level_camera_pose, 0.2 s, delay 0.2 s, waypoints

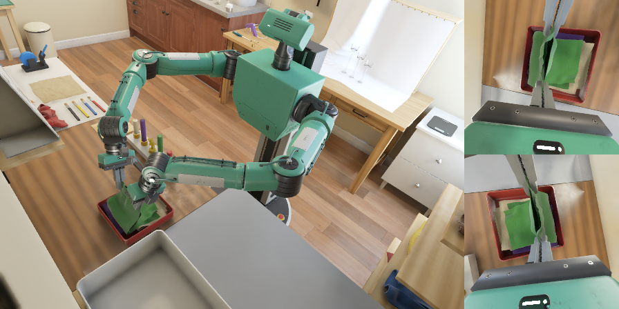R -281 806 664, 12 90 -42, -71 -22 -67, 3. L -201 806 585, -34 94 3, 70 23 68, 2. Base. Camera 1727, 10 67 74, 99 -14 0
R430702416512590458429478433003 L450701396466594503570523568002 B500500500

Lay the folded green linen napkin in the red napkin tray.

R431705418513590459429480433006 L451705398467594504570521568000
